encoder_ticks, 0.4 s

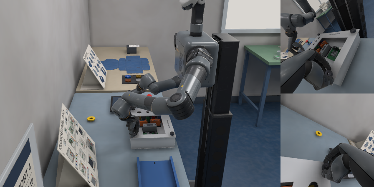R joints -16 24 -43 125 -29 -85 72, 383 -158 93, 0 1 -100, 88 -48 0, 16, tips 16 30 123, 25 64 124, 6 61 124, -13 42 57. L joints 34 65 -58 117 99 -65 -74, 385 152 93, -1 1 -100, 49 87 0, 17, tips 17 -29 123, 25 -62 125, 6 -61 124, -13 -42 57. Torso joints 763. Base. Camera 451 1496 928, -7 -91 -41, -100 7 1
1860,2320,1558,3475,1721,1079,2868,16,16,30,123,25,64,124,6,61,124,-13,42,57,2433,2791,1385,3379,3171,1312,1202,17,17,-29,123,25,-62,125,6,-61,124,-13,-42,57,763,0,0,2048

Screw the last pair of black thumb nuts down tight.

1905,2094,1588,3329,1563,839,3118,19,16,29,123,25,66,125,6,63,124,-13,41,57,2542,2671,1321,3286,3187,1052,893,20,17,-27,123,25,-65,125,6,-63,124,-13,-41,58,762,0,0,2048
